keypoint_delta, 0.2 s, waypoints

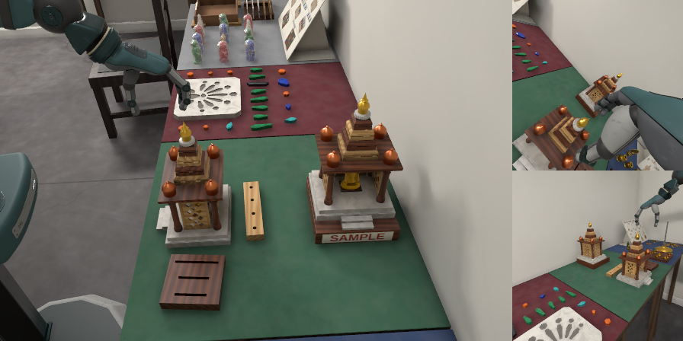R -205 433 690, 4 100 -2, 98 -4 18, 75, tips 15 2 125, 24 91 126, 6 92 126. Base. Camera 766, -2 66 75, 100 4 0

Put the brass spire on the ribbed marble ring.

R500470500504500501496500500t500500500i500500500m500500500 B500500500
